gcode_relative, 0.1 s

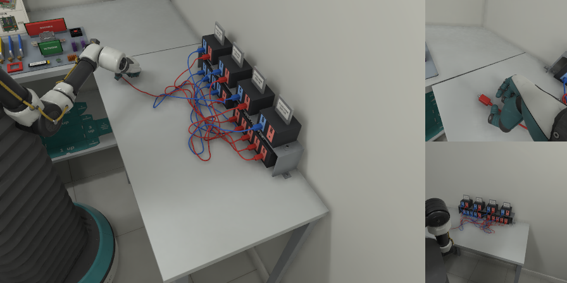R 544 -191 14, 14 38 -91, 96 -27 3, 9, tips 17 30 107, 18 64 108, 6 44 75, -10 40 66, -22 39 60. Base. Camera -371 -809 825, 65 16 -75, 30 -95 6

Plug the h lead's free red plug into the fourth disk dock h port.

G91 G1 X0.1 Y1.1 Z-5.1 A0.0 B0.0 C0.0 S7.1
M100 (thumb) 0.0 1.9 0.0
M100 (index) 0.0 -2.4 0.0
